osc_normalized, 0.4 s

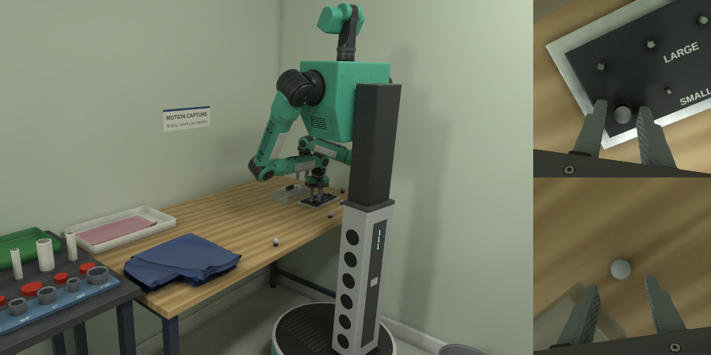R 528 -274 79, 13 -4 -99, -26 -96 0, 45. L 299 -145 38, 9 -3 -100, -41 -91 -1, 30. Base. Camera -1026 1310 702, 73 -62 -27, -64 -77 3

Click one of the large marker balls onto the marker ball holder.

[0.042, -0.001, -0.107, 0.000, 0.000, 0.000, 0.18, -0.010, 0.094, 0.241, 0.011, 0.011, 0.013, 0.31, 0.000, 0.000, 0.000]
